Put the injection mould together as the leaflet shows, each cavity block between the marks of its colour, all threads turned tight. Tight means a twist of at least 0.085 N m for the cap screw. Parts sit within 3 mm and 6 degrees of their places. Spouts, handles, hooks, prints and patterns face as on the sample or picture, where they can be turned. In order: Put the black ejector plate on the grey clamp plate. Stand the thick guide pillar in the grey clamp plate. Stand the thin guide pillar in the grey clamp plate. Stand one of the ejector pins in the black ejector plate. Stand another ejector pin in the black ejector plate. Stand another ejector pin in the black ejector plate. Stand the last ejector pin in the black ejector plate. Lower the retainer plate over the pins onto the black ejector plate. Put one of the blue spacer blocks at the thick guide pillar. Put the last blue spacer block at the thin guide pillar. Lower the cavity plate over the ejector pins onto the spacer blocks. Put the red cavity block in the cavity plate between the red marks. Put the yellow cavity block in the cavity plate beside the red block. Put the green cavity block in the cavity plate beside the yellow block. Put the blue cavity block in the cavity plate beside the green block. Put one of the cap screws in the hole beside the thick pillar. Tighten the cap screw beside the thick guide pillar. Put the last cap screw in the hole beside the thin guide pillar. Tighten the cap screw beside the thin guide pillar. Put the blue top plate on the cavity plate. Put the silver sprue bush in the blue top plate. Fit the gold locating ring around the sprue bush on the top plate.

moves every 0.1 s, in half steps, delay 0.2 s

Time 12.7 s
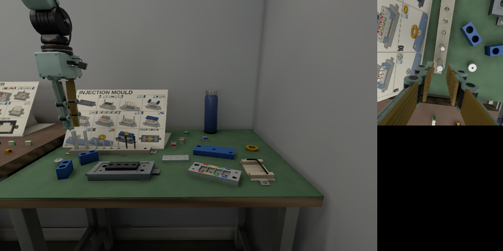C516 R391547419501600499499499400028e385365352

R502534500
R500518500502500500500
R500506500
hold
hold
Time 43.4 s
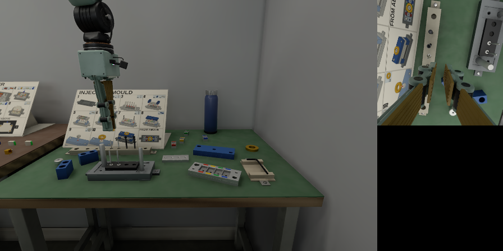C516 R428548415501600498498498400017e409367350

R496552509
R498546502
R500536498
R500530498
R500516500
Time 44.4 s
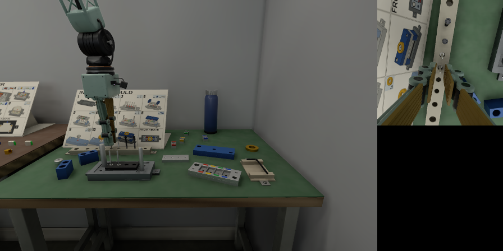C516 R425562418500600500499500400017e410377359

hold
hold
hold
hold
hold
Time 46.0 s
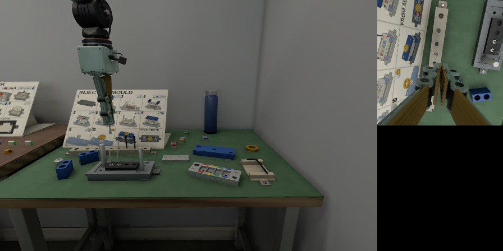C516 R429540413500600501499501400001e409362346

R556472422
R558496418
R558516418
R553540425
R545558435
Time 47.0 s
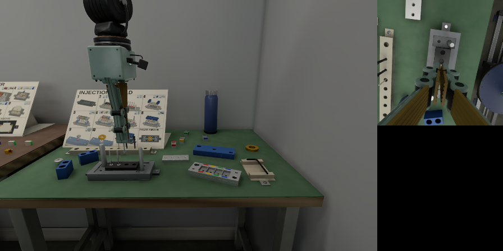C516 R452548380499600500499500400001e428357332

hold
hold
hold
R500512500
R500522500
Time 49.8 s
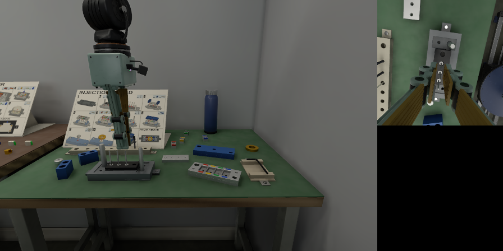C516 R452549381500600501499501400014e428358334

R454490588
R452502590
R455512592500500502500
R456524590
R460538580
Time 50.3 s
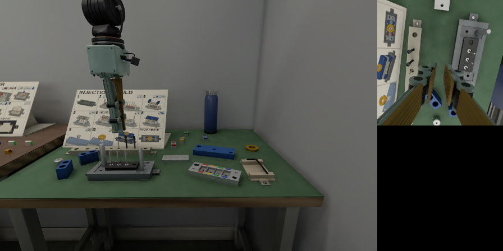C516 R440544404501600499499499400017e416363344

R473550553
R485554526
R495552507
R500546502
R502538498
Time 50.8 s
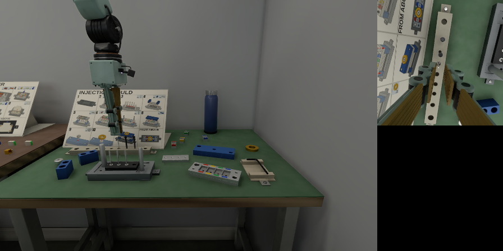C516 R433555418500600498498498400017e413375355

R500528500
R500516498
hold
hold
hold
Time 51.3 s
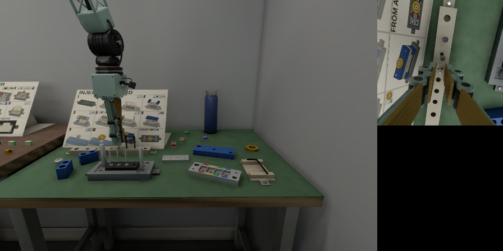C516 R433563418500600499499499400017e415378358

R500500500500500500483
hold
R500500502
hold
hold
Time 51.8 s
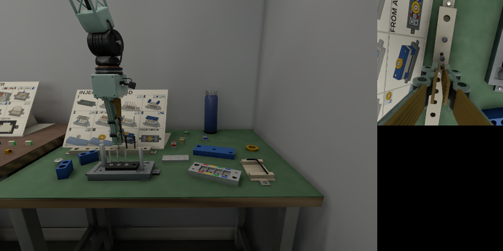C516 R433563418500600500499500400003e415378358

hold
hold
hold
R500486500
R500466500
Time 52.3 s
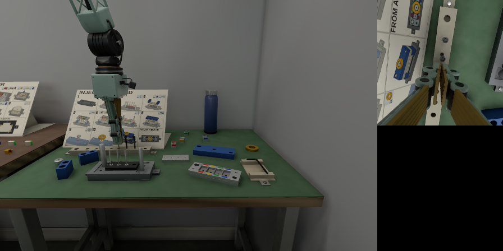C516 R433563418500600500499500400001e415378358

R503436493
R509418486
R525416464
R540432442
R553460423
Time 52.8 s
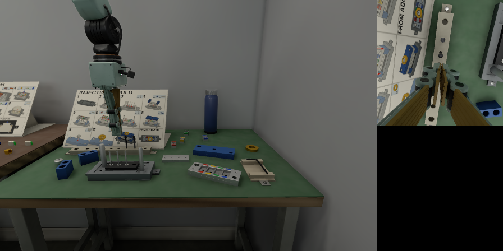C516 R434548416500600501499501400001e414366348

R557484414
R560506411
R558518411
R557526416
R551530423
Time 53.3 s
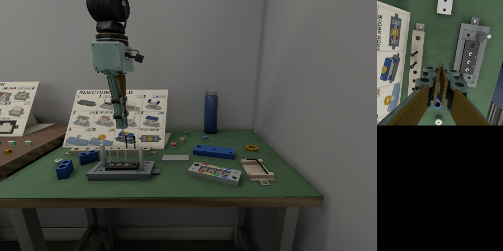C516 R447541397499600501499501400001e422358337

R538526442
R523520464
R511512483
hold
hold
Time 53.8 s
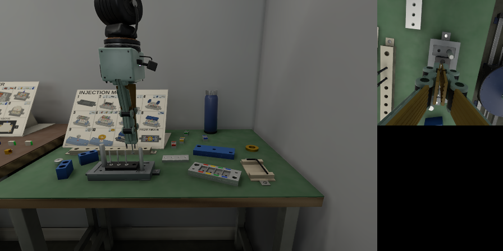C516 R458548380499600500498500400001e432359332

hold
R498518500
R498534500
R500536500
R500522498
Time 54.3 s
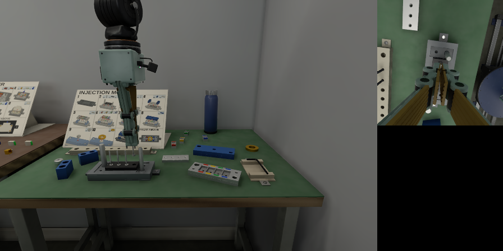C516 R459549379500600499499499400001e433360333

R500514500
R500512502
R500508500
R500506500
R500506500
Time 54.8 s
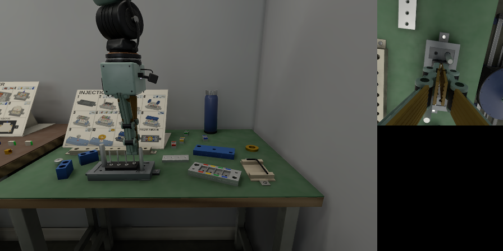C516 R459556380500600499499499400001e435364337

R500506500
hold
hold
R500502500500500500510
R500502500500500500508
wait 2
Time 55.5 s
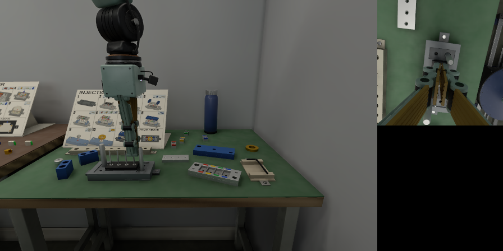C516 R459557380500600500499500400001e435365337

hold
hold
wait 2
R500484500
R500466500
R502442500
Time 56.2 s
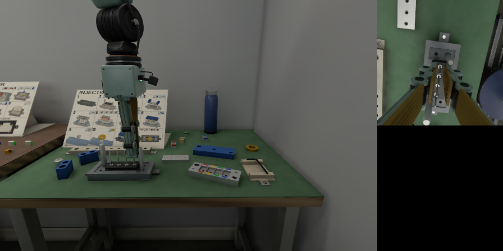C516 R459556380500600500498500400014e435364337

R508434507
R532448524
R559478542498498500538
R578510556
R583530560
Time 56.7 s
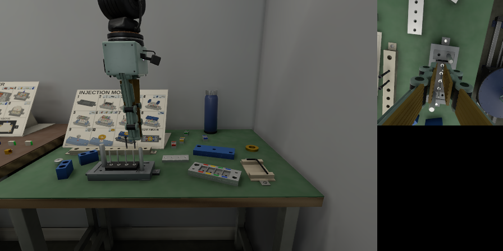C516 R463543383500600500499500400014e432357330

R583548560502498500500
R578562556
R566572549
R551578538503498495500
R534566523
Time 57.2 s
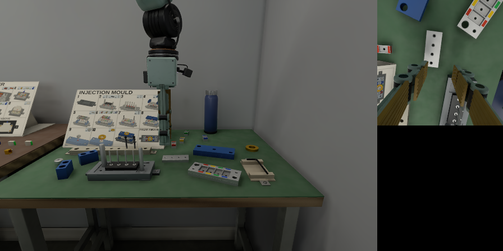C516 R483554398498600498500498400052e445372339

R517546511
R504522501
hold
R500502500
hold
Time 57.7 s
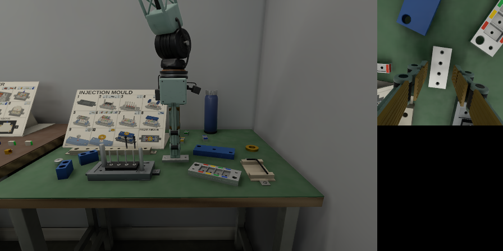C516 R489566402500600499501499400052e452385346

hold
hold
R500512500
R498524500
R498528500
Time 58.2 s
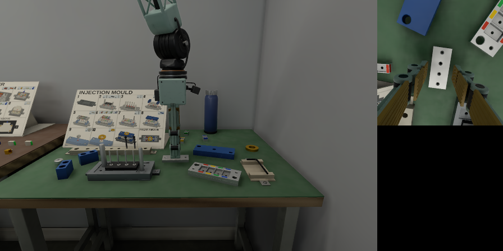C516 R489567402500600500501500400051e452385346

R500520500
R500510500
hold
R500500500
R500500500500500500484
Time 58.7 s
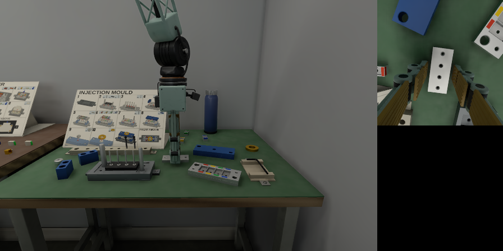C516 R489571402500600499501499400052e453389348

R500500500
hold
hold
hold
hold
R500500500500500500495
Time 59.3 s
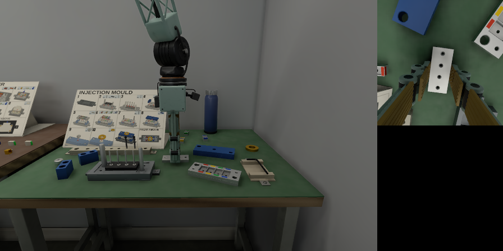C516 R489571402500600499501499400039e453389348

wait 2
R500486500
R500470500
R493440497
R486420493
R472408484500502500500
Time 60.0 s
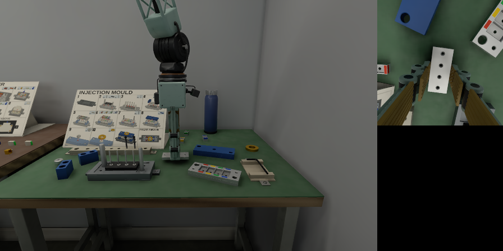C516 R489567402500600500501500400039e452387347

R456414475
R439428464
R425440459
R418458455
R413474452497502503500
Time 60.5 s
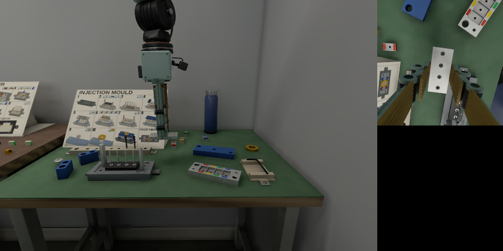C516 R478546396501600501500501400039e442368336

R411490450
R412502452
R423516458
R441526466497502505500
R467532481
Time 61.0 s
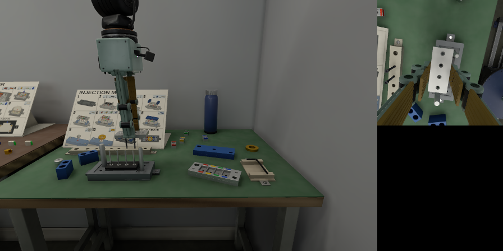C516 R454542382502600501499501400039e426355330

R489530494
R500520500
hold
hold
hold
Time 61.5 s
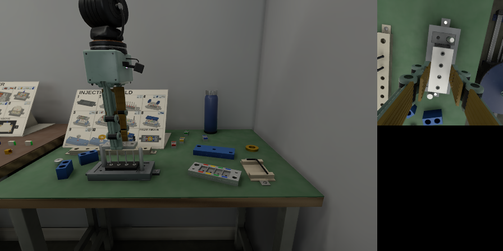C516 R449549380500600499499499400039e427358334

R500508500
R500516502
R500518502
R500516500
R500524498
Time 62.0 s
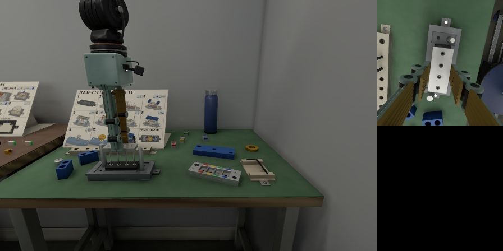C516 R449551380500600500499500400039e428360336

R500534500
R500540500
R500538500
R500528500
R500518500
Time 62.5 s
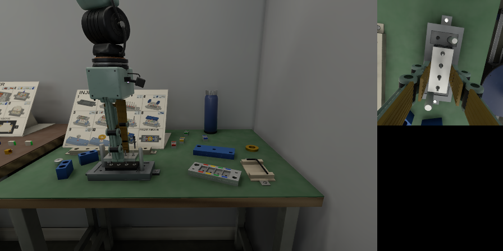C516 R449559380500600499499499400039e430364340

R500512498
R500508500
R500504500
hold
hold
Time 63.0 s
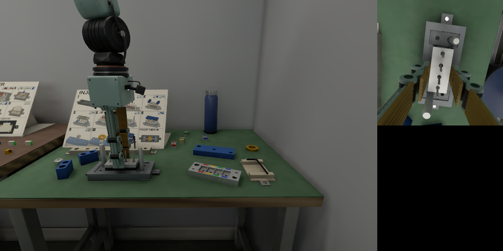C516 R449563380500600500498500400039e431368343

R500504500500500500510
R500502500500500500506
hold
R500498500
hold
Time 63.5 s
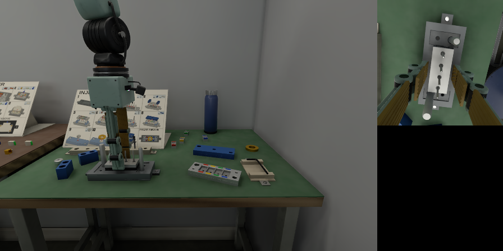C516 R449564380500600500498500400050e431368343

hold
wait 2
R500486500
R500470500
R500442500
R496426499
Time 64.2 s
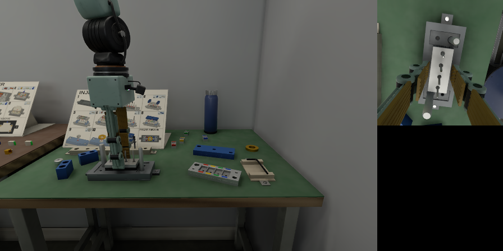C516 R449563380500600500498500400046e431368342

R475422499500496500500
R449434501498494500524
R422460501498490500500
R405484498498486500500
R400504500498484500500
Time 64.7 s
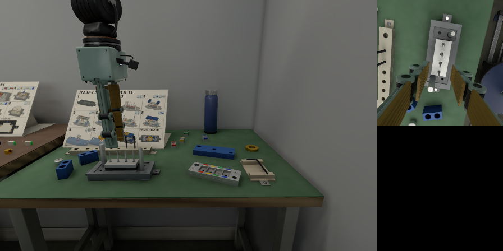C516 R442544380500600500501500400051e419353332

R398516500498486502500
R400530500499486504500
R405542498501484504500
R420554499500484502500
R436558500500486502500
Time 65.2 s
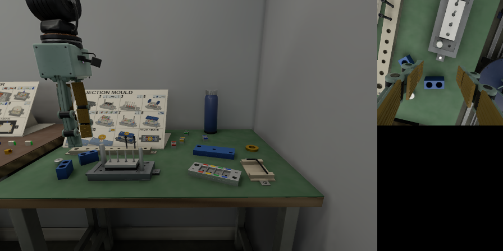C516 R416547379501600500515499401070e403354338

R461552498499488504500
R482538500501492504500
R496520499
hold
hold
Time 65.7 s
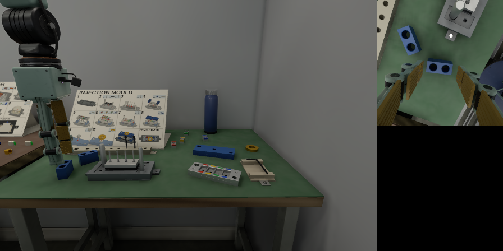C516 R405559379501600499525499403070e398361347

hold
R500508500
R500518500
R500532502
R500540500
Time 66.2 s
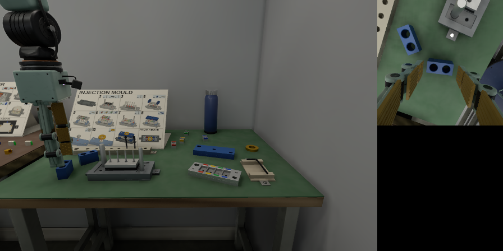C516 R405560379500600500525500403070e399363349

R500532500
R500518500
hold
hold
hold
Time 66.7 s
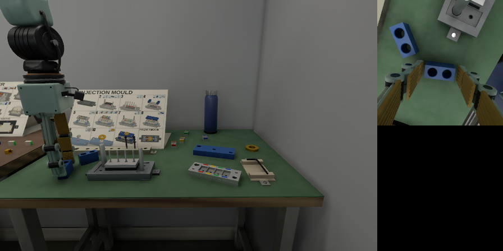C516 R405568379500600500525500403070e400368353

R500500500500500500484
hold
hold
hold
hold
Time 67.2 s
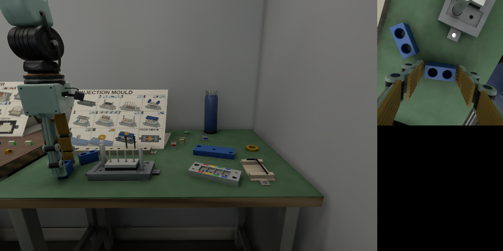C516 R405568379500600500525500403059e400368353

hold
R500500500500500500495
hold
hold
R500486500500502500500
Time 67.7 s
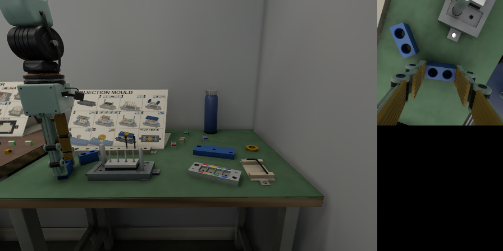C516 R405568379500600500525500403057e399368353

R500468500500506500500
R504440499500510500500
R512418499498512500500
R527404500498514500500
R543408501500516500500
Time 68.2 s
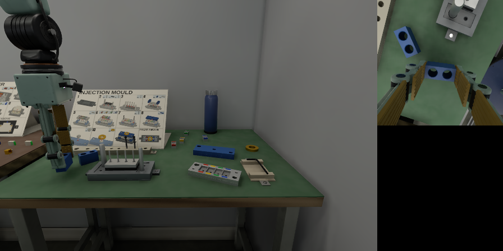C516 R405559379500600500520500402057e399363349

R566426502500516500500
R584448502500514500500
R593476502498514500500
R588496501500514498500
R568508501499512496500
